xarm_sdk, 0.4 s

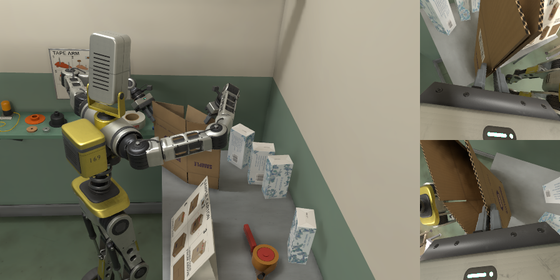R 506 -77 387, -19 44 -88, 98 4 -19, 5. L 389 191 306, 21 -71 -67, -96 -28 0, 17. Base. Camera -600 -1294 1400, 56 61 -56, 76 -65 7
right.set_servo_cartesian([506.3, -77.1, 386.8, -167.9, -26.1, 87.2])
right.set_gripper_position(35)
left.set_servo_cartesian([388.7, 191.0, 305.6, -179.7, -47.8, -73.7])
left.set_gripper_position(131)
base.move(0.0, 0.0, 0.0)

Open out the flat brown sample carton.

right.set_servo_cartesian([526.0, -80.2, 385.5, -171.6, -26.6, 86.0])
right.set_gripper_position(0)
left.set_servo_cartesian([362.7, 125.7, 304.3, -179.9, -47.7, -71.2])
left.set_gripper_position(118)
base.move(-0.2, 0.0, 0.0)
